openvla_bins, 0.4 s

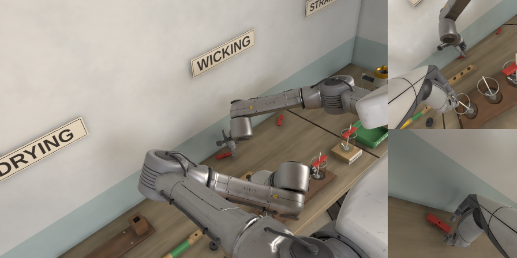R 152 88 1446, 13 73 67, -25 -63 74, 20, tips 14 25 134, 17 75 136, 7 47 80, -11 43 71. L 228 217 1113, 12 73 67, 61 48 -63, 0, tips 17 -39 134, 18 -56 136, 7 -47 77, -11 -44 68. Base. Camera 1040, -14 -76 -64

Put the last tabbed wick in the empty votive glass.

129 133 132 128 129 129 0 129 137 128 128 122 128 128 128 128 128 128 128 128 128 128 128 128 128 4 127 130 128 127 124 129 128 128 129 128 128 129 128 128 128
